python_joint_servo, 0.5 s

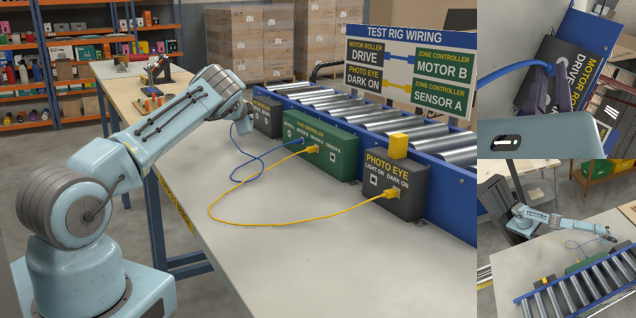R joints 11 71 47 58 64 -25 -23, 901 117 65, 89 13 -45, 35 43 83, 12. Torso joints 482. Base. Camera -348 -551 448, 81 46 -35, 48 -88 -4
arm.servo_j([0.186, 1.242, 0.820, 1.015, 1.119, -0.431, -0.394])
arm.gripper.move(0.012)
torso.move(0.482)
base.move(0.000, 0.000, 0.000)

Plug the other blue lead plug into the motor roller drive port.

arm.servo_j([0.100, 1.299, 0.750, 0.802, 1.409, -0.353, -0.699])
arm.gripper.move(0.000)
base.move(0.000, 0.000, -0.001)
